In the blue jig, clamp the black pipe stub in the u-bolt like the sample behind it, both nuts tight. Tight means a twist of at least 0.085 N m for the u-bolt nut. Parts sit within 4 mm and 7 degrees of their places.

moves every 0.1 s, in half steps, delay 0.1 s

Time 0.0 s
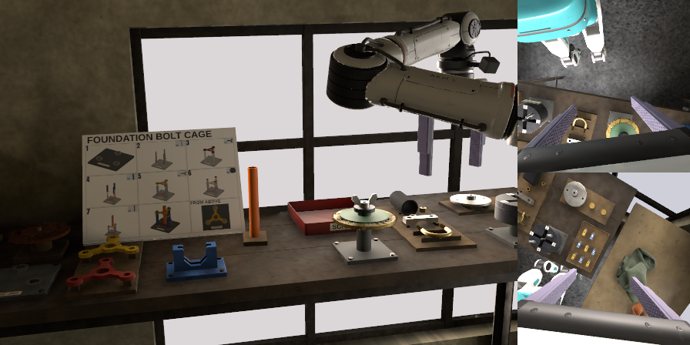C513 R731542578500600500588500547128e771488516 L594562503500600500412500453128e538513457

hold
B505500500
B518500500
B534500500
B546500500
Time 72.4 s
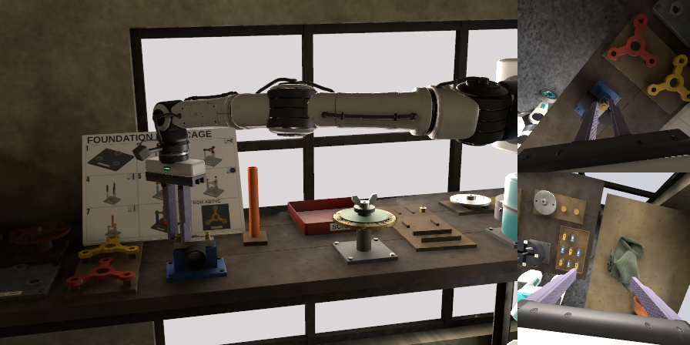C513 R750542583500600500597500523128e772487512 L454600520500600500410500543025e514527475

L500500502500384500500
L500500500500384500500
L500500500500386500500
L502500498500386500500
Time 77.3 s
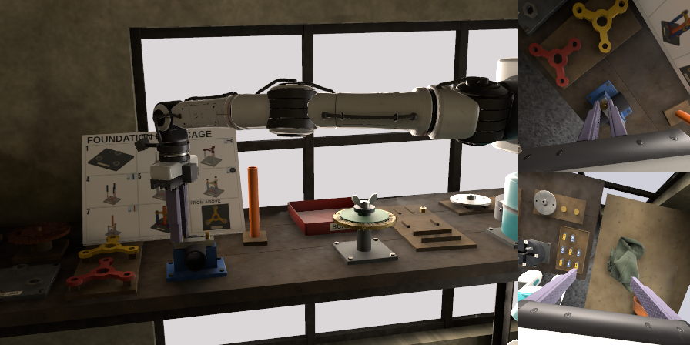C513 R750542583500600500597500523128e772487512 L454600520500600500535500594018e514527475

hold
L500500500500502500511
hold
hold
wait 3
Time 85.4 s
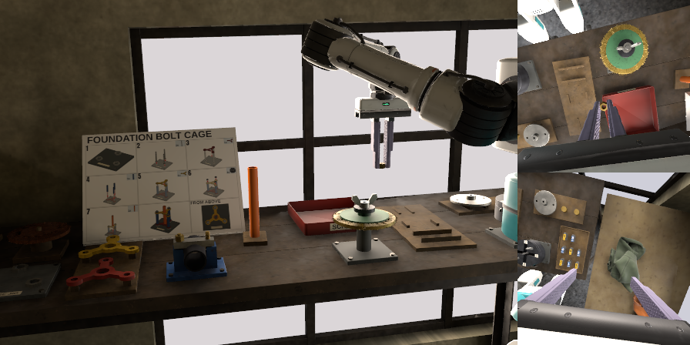C513 R750542583500600500597500523128e772487512 L574576572500600501402500482016e534500512

L396502426498400500500e445516403
L397506428496400501500e445540403
L395508431498402500500
L391512433498402500500
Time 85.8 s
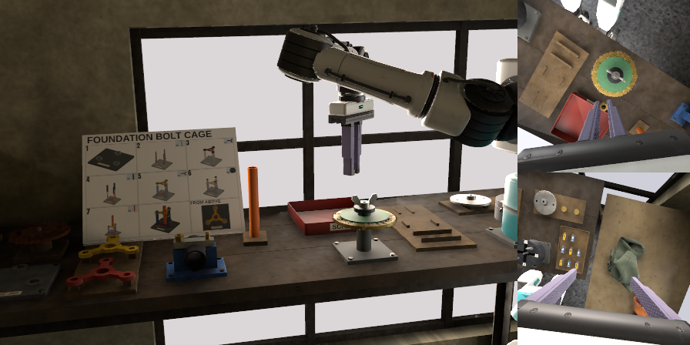C513 R750542583500600500597500523128e772487512 L552576556501600501441501419016e521504491

L392514437498402500500
L390516439498400502500
L388516440498400502500
L386518442498402502500
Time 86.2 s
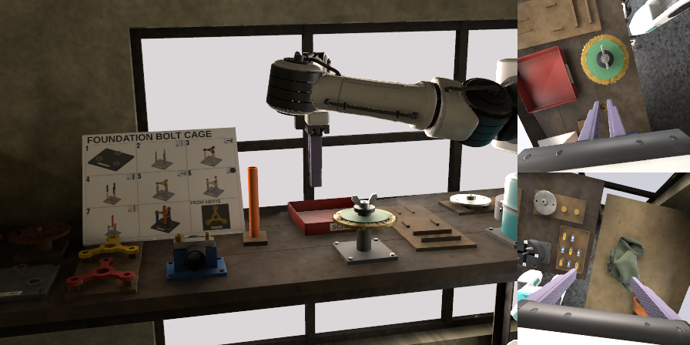C513 R750542583500600500597500523128e772487512 L528579543501600501512501401016e515517471

L385518446498402500500
L384520450498402500500
L384522452498402502500
L382522457498400502500
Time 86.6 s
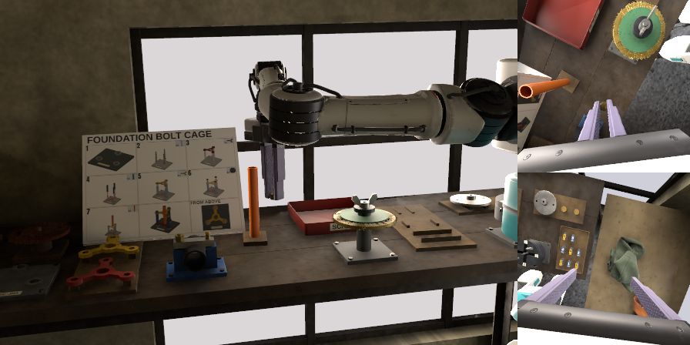C513 R750542583500600500597500523128e772487512 L504583531501600501576499435016e514527458

L381522459498402502500
L384522465498408502500
L393520471498420502500
L420514481499452504500
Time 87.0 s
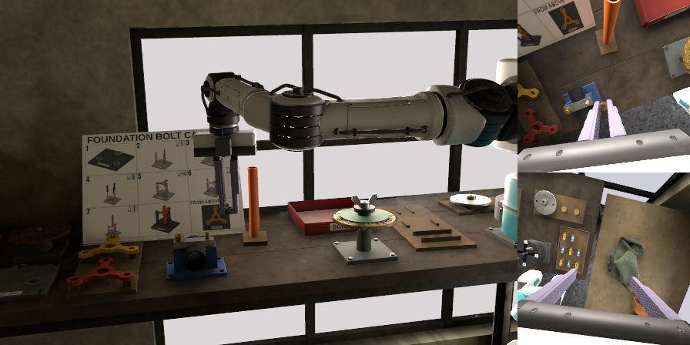C513 R750542583500600500597500523128e772487512 L479587523502600500600498501016e514529457

L450510487499484504500
L473506494
hold
hold
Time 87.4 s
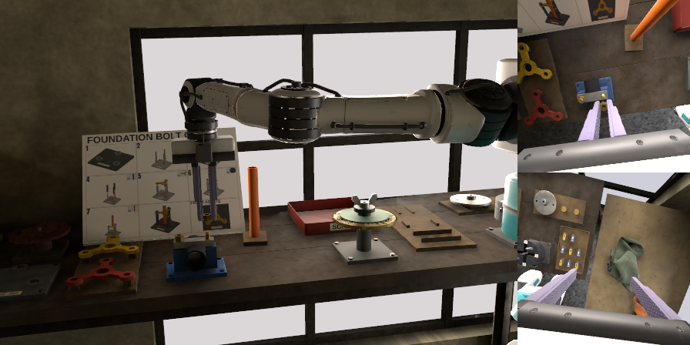C513 R750542583500600500597500523128e772487512 L470589520500600500599500515016e514527460

hold
L499512508
L498524516
L498532512
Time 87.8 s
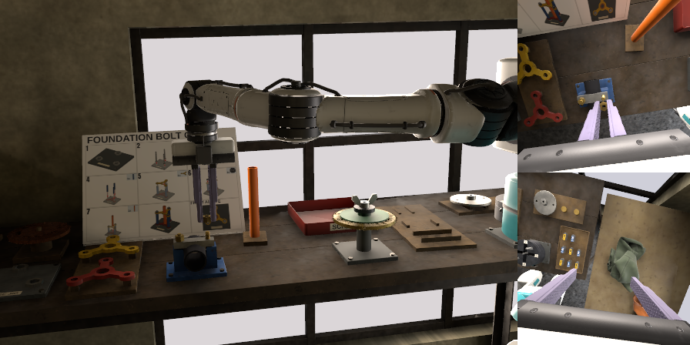C513 R750542582500600500597500523128e772487512 L469591522500600500599500515016e514527461

L497532507
L498524502
L500516500
hold
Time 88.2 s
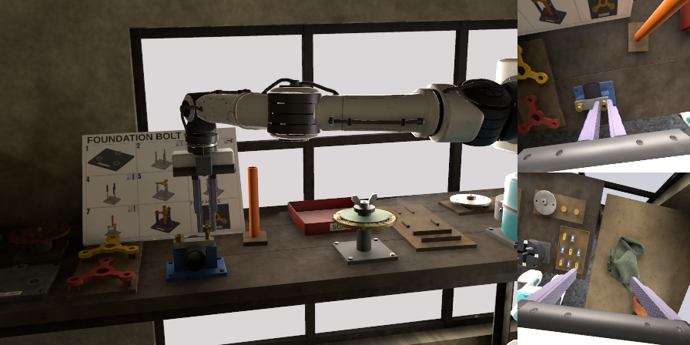C513 R750542583500600500597500523128e772487512 L469597523500600500599500514016e514527463

L500508498
hold
hold
L498500498
